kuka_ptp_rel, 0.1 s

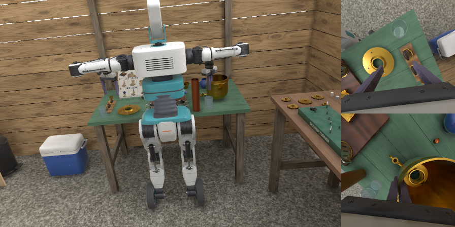R joints 86 83 -104 127 -101 76 7, 321 -354 854, -1 1 -100, 62 -79 -1, 5. L joints 104 97 -111 124 85 -85 7, 310 430 898, 1 0 -100, 36 93 0, 102. Torso joints 371. Base. Camera -1606 -91 1619, 89 3 -45, -1 -100 -10

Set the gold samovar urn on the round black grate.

R: PTP_REL {A1 0.20, A2 0.12, A3 0.25, A4 0.25, A5 0.21, A6 0.37, A7 0.07}
R: GRIP(0.0)
L: PTP_REL {A1 0.00, A2 0.13, A3 0.00, A4 0.03, A5 -0.02, A6 0.02, A7 -0.10}
